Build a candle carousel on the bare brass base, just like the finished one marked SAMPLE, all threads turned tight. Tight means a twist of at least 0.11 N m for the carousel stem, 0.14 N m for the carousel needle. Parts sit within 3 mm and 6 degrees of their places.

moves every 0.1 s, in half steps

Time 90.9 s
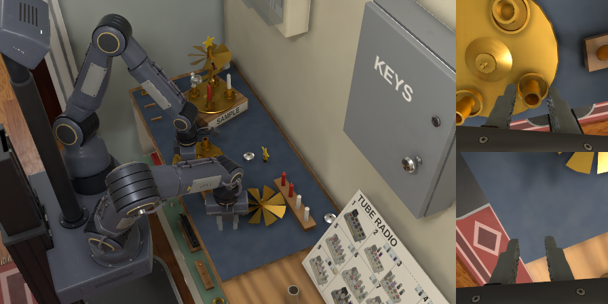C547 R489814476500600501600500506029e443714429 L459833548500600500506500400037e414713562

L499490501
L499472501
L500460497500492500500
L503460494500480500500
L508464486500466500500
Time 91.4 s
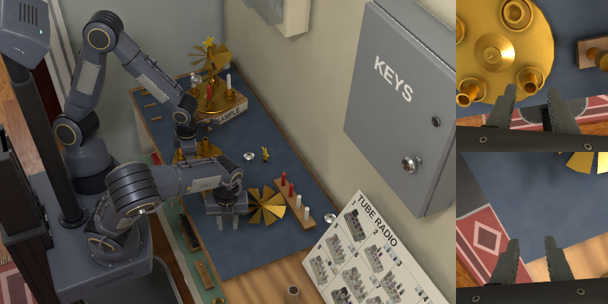C547 R489814476500600501600500506029e443714429 L459826548500600500513500401037e408711563

L519466471500454500500
L528466457500448500500
L532470450500444500500
L534472450500442500500
L534474450501444499500
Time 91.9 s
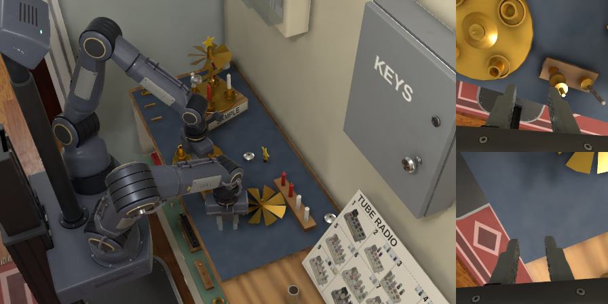C547 R489814476500600501600500506029e443714429 L468815535499600500563500422037e408710553

L529484456501458499500
L522496466499476499500
L511502480
L504502493
L499502499
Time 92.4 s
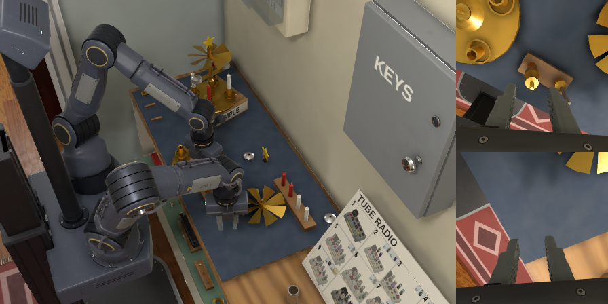C547 R489814476500600501600500506029e443714429 L472814528500600500575500433037e411711547

L497502500500500500500
hold
hold
L497524503
L499546504
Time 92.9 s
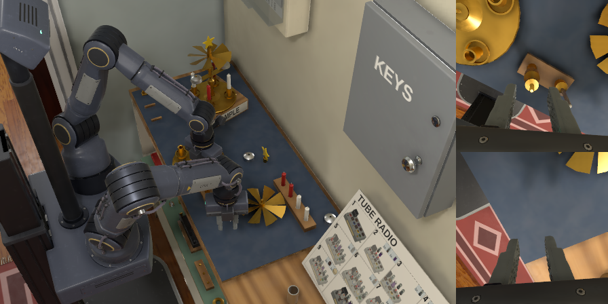C547 R489814476500600501600500506029e443714429 L472817528500600500575500433037e412712546

L499560504
L499558501
L497548500
L497536500
hold
